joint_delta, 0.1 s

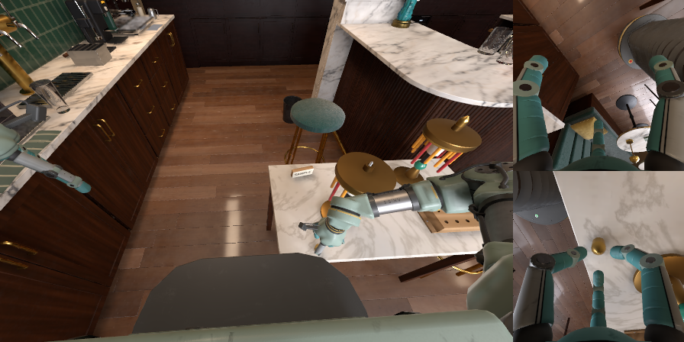R joints 72 50 -121 120 -146 71 -76, 333 -254 69, 0 -1 -100, 76 -65 0, 39, tips 0 -27 146, 24 14 147, -24 14 146. L joints 137 78 -114 122 -117 130 -92, 334 400 460, 0 0 -100, 0 -100 0, 142, tips 0 82 147, 71 -41 147, -71 -41 147. Torso joints 468. Base. Camera 102 -3 760, 64 -4 -76, -6 -100 0

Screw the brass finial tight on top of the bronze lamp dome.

R489496500488497492502499t500500500i500500500m500500500 B500500500
